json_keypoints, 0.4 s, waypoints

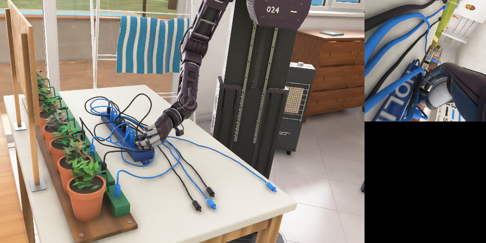R 278 -391 48, 23 -90 -38, 97 23 5, 19, tips 13 24 104, 20 55 105, 5 55 105, -8 34 55, -18 33 49. Base. Camera 1209 -298 536, -92 3 -40, -1 100 9
{"arm": {"points": [250.5, -283.8, 93.5, 259.1, -395.8, 47.0, 296.8, -387.0, 48.9], "thumb": [12.7, 23.8, 104.1], "index": [19.9, 55.1, 105.2], "middle": [4.9, 55.2, 104.8], "ring": [-8.1, 34.1, 55.2], "little": [-18.1, 33.2, 49.1]}, "base": [0.0, 0.0, 0.000]}

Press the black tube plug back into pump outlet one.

{"arm": {"points": [262.8, -298.6, 131.8, 258.4, -394.7, 57.4, 297.4, -389.7, 59.0], "thumb": [12.8, 23.5, 104.1], "index": [19.9, 54.7, 105.2], "middle": [5.2, 55.1, 104.9], "ring": [-8.1, 34.1, 55.5], "little": [-18.1, 33.2, 49.7]}}
